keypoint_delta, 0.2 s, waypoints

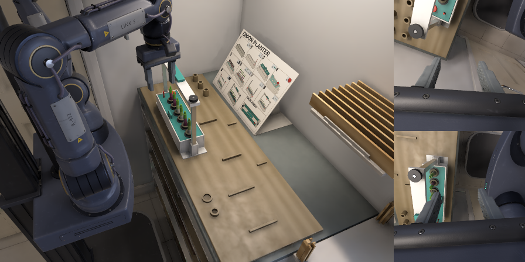R -104 486 722, 0 100 0, -84 0 -55, 60. L -234 487 1049, 0 100 0, -76 0 -65, 60. Base. Camera 854, 0 69 73, 100 0 0

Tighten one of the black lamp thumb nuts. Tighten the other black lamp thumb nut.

R501502499499500501499500501 L501502500500500500500500500 B500500500
